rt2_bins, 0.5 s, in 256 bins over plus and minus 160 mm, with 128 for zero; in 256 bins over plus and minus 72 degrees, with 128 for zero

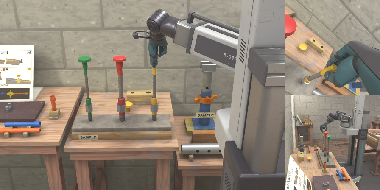R 495 406 1086, 0 -1 -100, 100 0 0, 12, tips 16 31 122, 24 58 122, 6 59 123, -8 32 78, -18 32 70. Base. Camera -830 449 1566, 90 1 -43, 0 -100 -2

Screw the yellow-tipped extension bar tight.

0 128 128 128 128 128 116 255 128 134 127 128 124 127 128 127 127 128 128 127 128 128 127 128 128 128
